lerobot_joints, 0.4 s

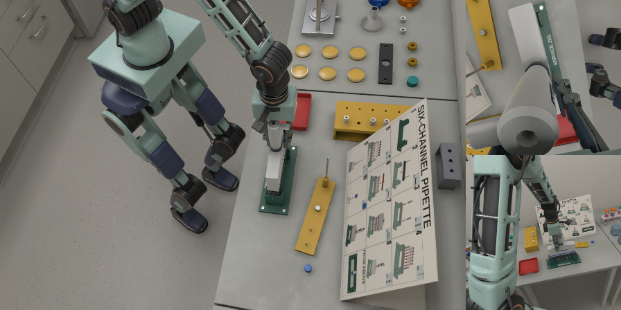R joints 14 28 10 114 -8 38 70, 469 -37 162, 0 0 -100, -93 -38 0, 30. Torso joints 381. Base. Camera 808 -535 1079, -38 37 -85, 83 55 -13
{"j1.pos": 13.5, "j2.pos": 28.3, "j3.pos": 10.3, "j4.pos": 114.4, "j5.pos": -7.7, "j6.pos": 38.0, "j7.pos": 69.5, "grip.pos": 22, "t1.pos": 380.9, "forward.pos": 0.0, "left.pos": 0.0, "turn_left.pos": 0.0}

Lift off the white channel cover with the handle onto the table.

{"j1.pos": 13.5, "j2.pos": 27.7, "j3.pos": 10.4, "j4.pos": 114.3, "j5.pos": -7.5, "j6.pos": 38.6, "j7.pos": 69.5, "grip.pos": 14, "t1.pos": 381.0, "forward.pos": -0.2, "left.pos": -0.1, "turn_left.pos": 0.0}
